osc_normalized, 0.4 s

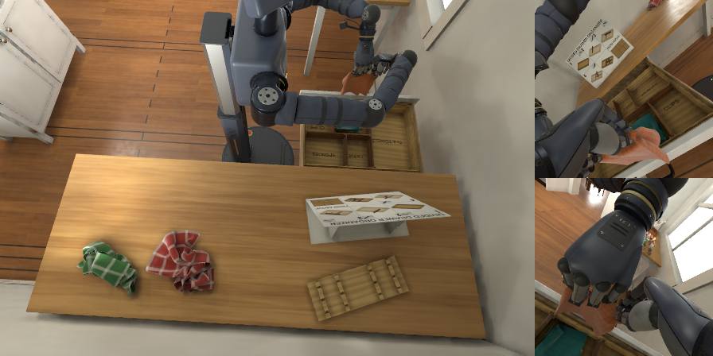R 541 148 288, -5 2 -100, -1 100 2, 0, tips 16 40 125, 21 53 126, 4 50 125, -12 47 122, -27 49 110. L 451 147 287, 7 -2 -100, -1 100 -2, 0, tips 13 -37 125, 22 -52 126, 4 -51 127, -13 -47 121, -27 -49 109. Base. Camera 92 -681 1202, -1 30 -95, 100 7 1

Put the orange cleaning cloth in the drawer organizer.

[0.019, 0.220, -0.131, 0.000, 0.000, 0.000, 1.00, 0.000, 0.000, 0.000, 0.000, 0.000, 0.000, 0.000, 0.000, 0.000, 0.000, 0.000, 0.000, 0.000, 0.000, 0.000, 0.024, 0.218, -0.133, 0.000, 0.000, 0.000, 1.00, 0.000, 0.000, 0.000, 0.000, 0.000, 0.000, 0.000, 0.000, 0.000, 0.000, 0.000, 0.000, 0.000, 0.000, 0.000, 0.000, 0.000, 0.000]
